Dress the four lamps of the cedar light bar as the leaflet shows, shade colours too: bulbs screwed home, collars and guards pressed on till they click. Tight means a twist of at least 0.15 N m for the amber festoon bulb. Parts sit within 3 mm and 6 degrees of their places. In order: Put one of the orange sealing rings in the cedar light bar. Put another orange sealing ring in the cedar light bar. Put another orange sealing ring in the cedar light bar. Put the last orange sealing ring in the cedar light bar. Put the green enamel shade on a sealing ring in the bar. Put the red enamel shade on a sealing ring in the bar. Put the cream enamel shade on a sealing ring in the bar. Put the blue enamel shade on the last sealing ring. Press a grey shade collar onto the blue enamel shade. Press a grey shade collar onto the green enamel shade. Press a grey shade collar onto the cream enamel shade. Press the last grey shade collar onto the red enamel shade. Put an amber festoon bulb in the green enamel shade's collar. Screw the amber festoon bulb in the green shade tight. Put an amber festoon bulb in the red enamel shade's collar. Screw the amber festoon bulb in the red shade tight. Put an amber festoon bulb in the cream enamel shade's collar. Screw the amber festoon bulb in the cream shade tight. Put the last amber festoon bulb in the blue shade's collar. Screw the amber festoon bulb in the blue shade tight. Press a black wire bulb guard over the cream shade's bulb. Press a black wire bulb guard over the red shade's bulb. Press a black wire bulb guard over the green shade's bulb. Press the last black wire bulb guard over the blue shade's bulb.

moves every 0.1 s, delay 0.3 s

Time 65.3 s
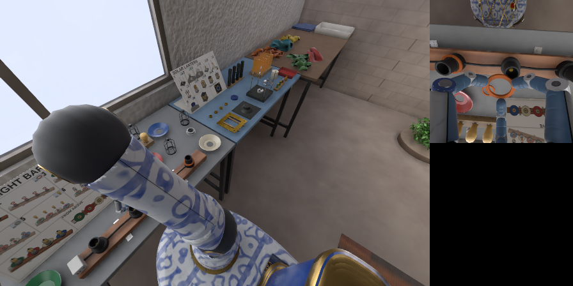C549 R421661318504600502409505459044t500467634i524514632m475514633e463538286

R499504498500501500500
hold
Rm501499499
hold
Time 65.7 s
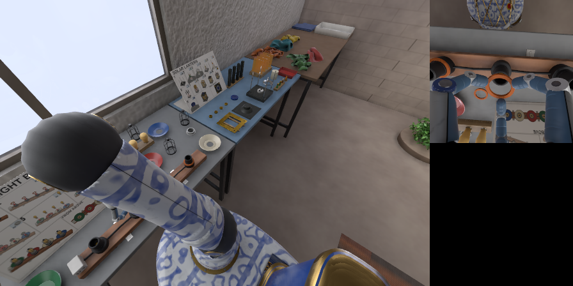C549 R419665315504600502409505459044t500467634i524514632m475514633e460539285

hold
hold
R501503501
R501506501
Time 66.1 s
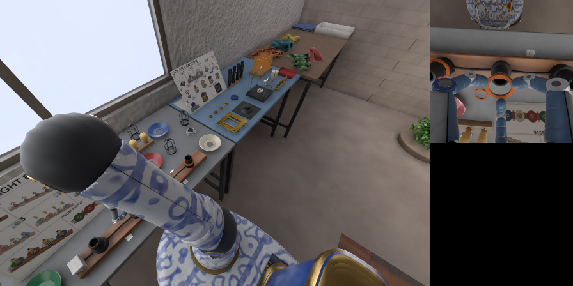C549 R419665315504600502409505460044t500467634i524514632m475514632e460539285

R500508501
R500509500
R500510500
R500511500
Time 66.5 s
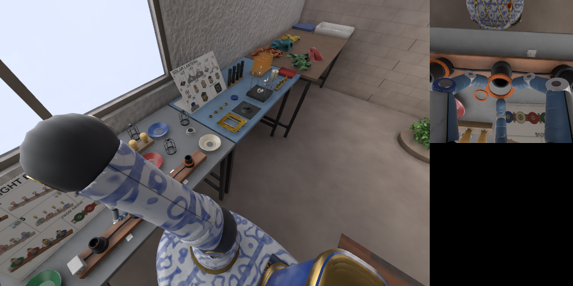C549 R420667315504600502409505460044t500467634i524514632m474514632e459540286

R500513500
R500514500
R500515500e489508501
R500515500e489508502
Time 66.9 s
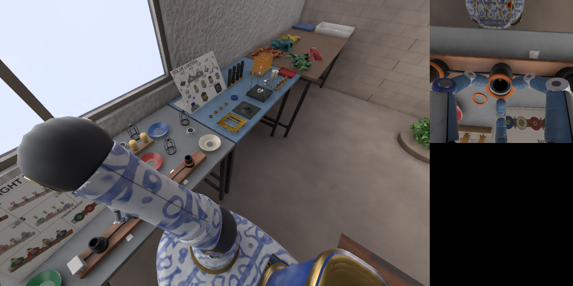C549 R420672315504600502409505460044t500467634i524514632m474514632e455542287

R500513500e491507503
R500510500e493505503
R500505500e496503502
Re499501501
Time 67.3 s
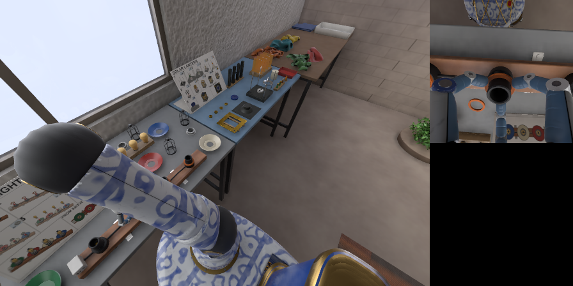C549 R420678315505600502409505460044t500467634i524514632m474514632e450546288

hold
hold
R500499500t500501500i499500500
R500498500m501500500
Rt500499501i501500500m499500500
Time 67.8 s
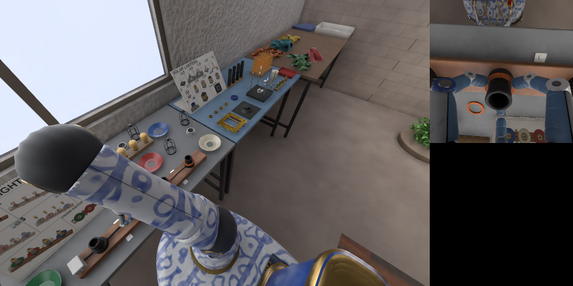C549 R420680315504600502409505460045t500467634i524514632m474514632e449547289

R500498500i501501500m499501500
R500494500t500497503i502501500m498501501
R500489501t500496504i506504505m495503505
R500480502t500496506i508505508m493504508
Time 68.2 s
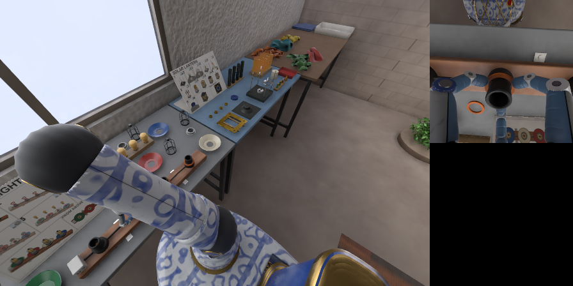C549 R420679315504600502409505460046t500466635i525514632m474515633e450546289

R499473505t500498503
R496472513t500498502
R492477523500500501500t500499500m500501501
R488489534499501501500
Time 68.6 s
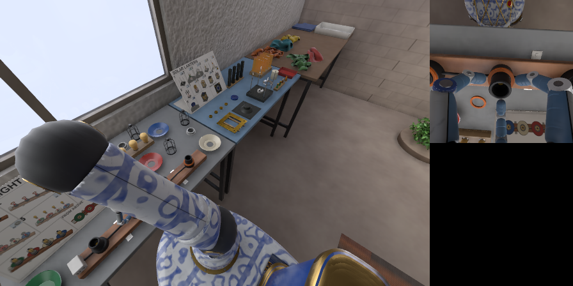C549 R419671316504600502409504460060t500462641i532519639m467518639e455542287

R486501543499501501500t500501499
R484514547499501502500e478521526
R485524546
R487528537500501502500
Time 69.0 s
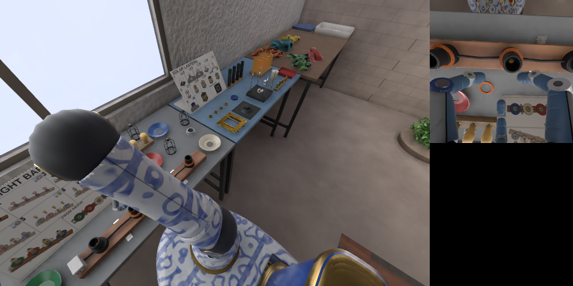C549 R414666330503600501408503460062t500461641i533519640m467519640e455543293

R490527528t500499500
R494522517
R497516509
R499510503
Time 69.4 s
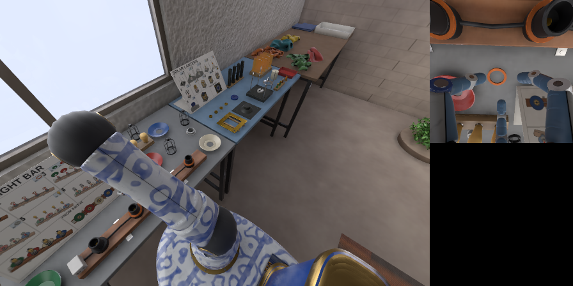C549 R409677346501600499408500462061t500462640i533519640m467520640e445554305

R499505501
hold
hold
hold
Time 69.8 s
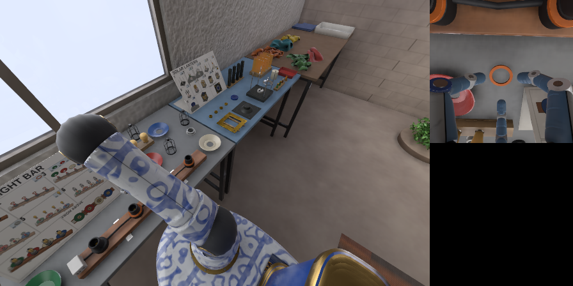C549 R408682348500600500408500462061t500461640i533519640m467520640e443558308

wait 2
R500505500
R499511500
R499516500
R500517500
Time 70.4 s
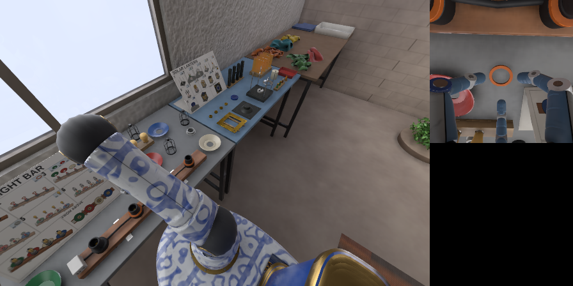C549 R408682348500600500408500462061t500461640i533519640m467520640e443558308

R500512500
R500507500
R500506499
R500506500
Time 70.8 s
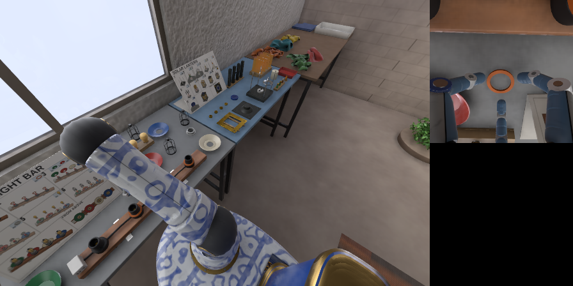C549 R407689348500600500408500462061t500461640i533519640m467520640e441562310

R500504500
hold
hold
R500503500501500498500t500504496i495497494m504497494
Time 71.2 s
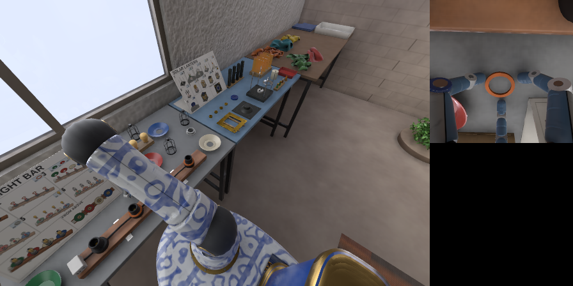C549 R407691348500600500408500462061t500462640i534519640m467520640e440563311

R500505500502500497500t500505494
R500505500i495497494m504497494
R500502500501500499500i496498497m504498497
R500501500t500501499i496498498m504498498
Rt500501499i496498499
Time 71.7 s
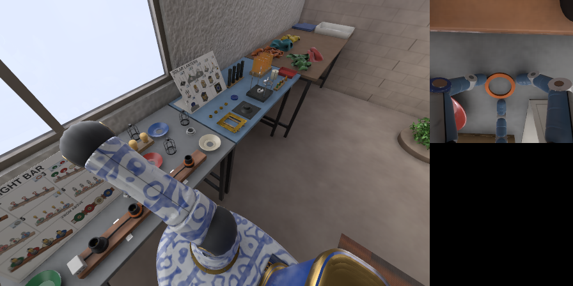C549 R407692348503600501408503461052t500466635i529517635m471517635e438565309

Rt500502501i499500500m501500500
R500499500t500499504
hold
R500499500
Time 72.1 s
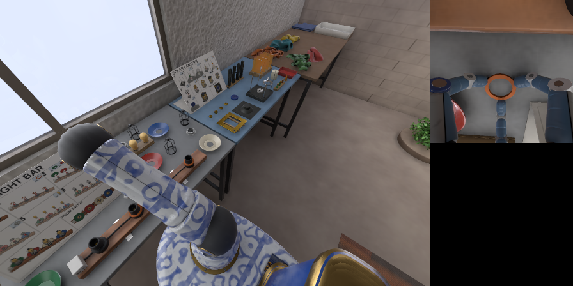C549 R407692348503600502408504462048t500466634i527515633m473516634e438565309

Rt500500499i498499499m502499498
R500500500t500501498i498498499m502498498
hold
hold
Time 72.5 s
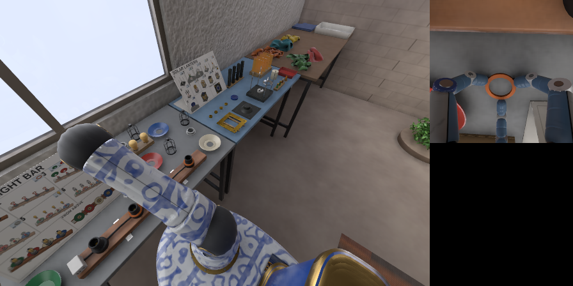C549 R407692348503600502408504462048t500466637i527516633m473516634e438565309

hold
R500499500
hold
hold
hold
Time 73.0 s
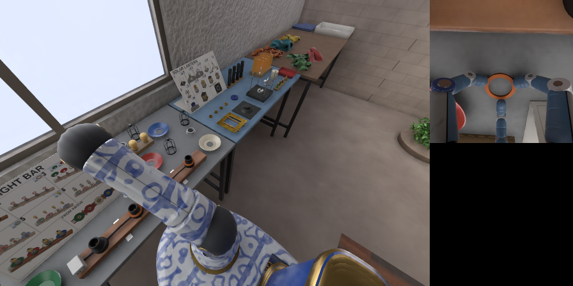C549 R407692348503600502408504462047t500466635i526515633m473515632e438565309

Rt500501499i498499500m502499500
hold
hold
R500499500
Ri499500499
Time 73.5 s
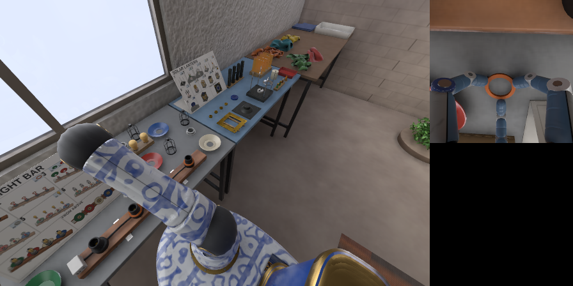C549 R407692348503600502408504462046t500467635i525514633m474515632e438565309

hold
hold
hold
R501499500
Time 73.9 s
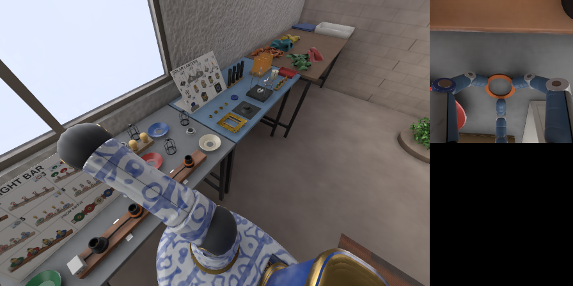C549 R407691348503600502408504462045t500467634i525514633m475514633e438565309

R501498500
R500498500
R500497500
R500496500i500499500
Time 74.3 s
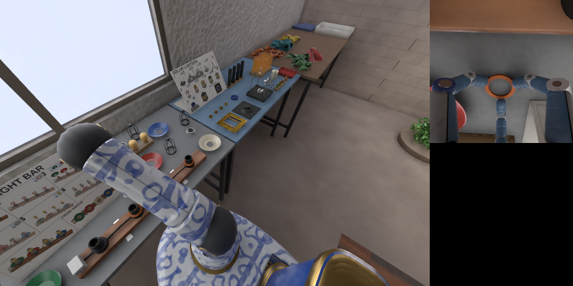C549 R407691348503600502408504462045t500467634i525514632m475514633e438564309

R500494500
R500491499
R499484496
R498478490
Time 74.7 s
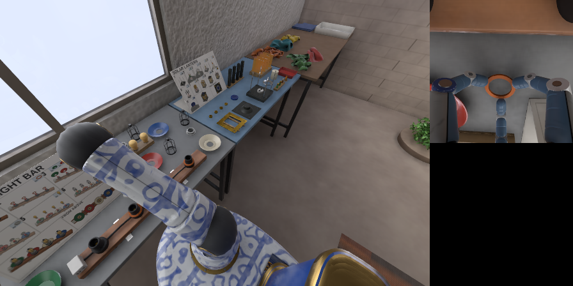C549 R407690348503600502408504462045t500467634i525514632m475514633e439563308

R496477478500499500500
R494479466499497500500e506483473
R492480456499495499500e506484468
R490481450500494499500
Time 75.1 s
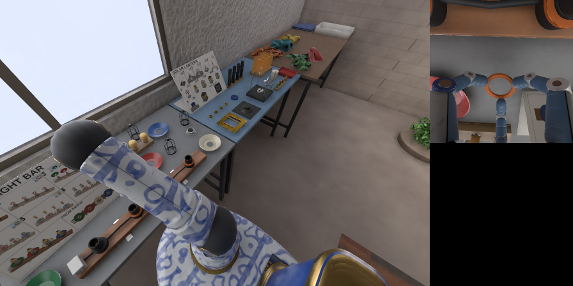C549 R406681343503600502408503461045t500467634i525514633m475514633e442557303

R490481447500493500500
R490481447500493500500
R490482447500493500500
R489482447499493499500
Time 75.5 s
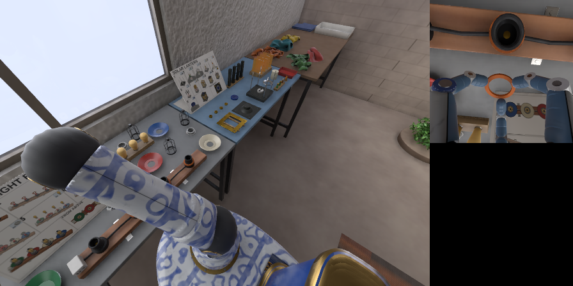C549 R403673323503600502412503453045t500467634i525514633m475514633e446550289

R490482450499493499500
R491484454499494500500
R493488460499495500500
R494493467
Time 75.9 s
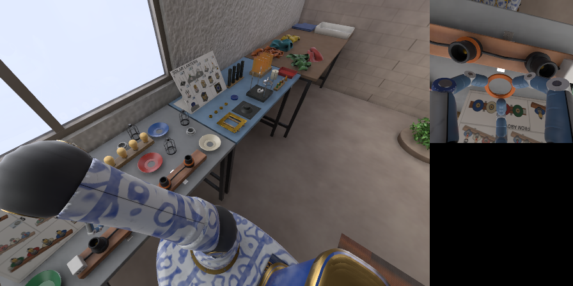C549 R398665301503600503417504444045t500467634i525514633m475514633e451545278

R495501477500499500500e498502487
R497508487500499500500e495504490
R499508494
R500504498
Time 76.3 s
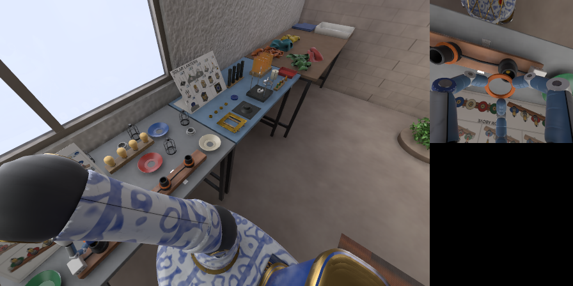C549 R396662286503600503420504440045t500467634i525514633m475514633e453545272

R500501499
hold
hold
Ri499500500
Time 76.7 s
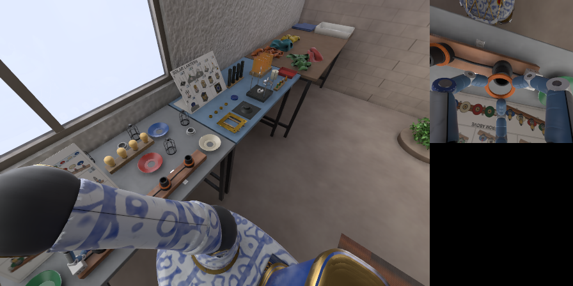C549 R395665285503600502420504440045t500467634i525514633m475514633e451546270

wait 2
R500503500
R499507499
R499509499
R499509500
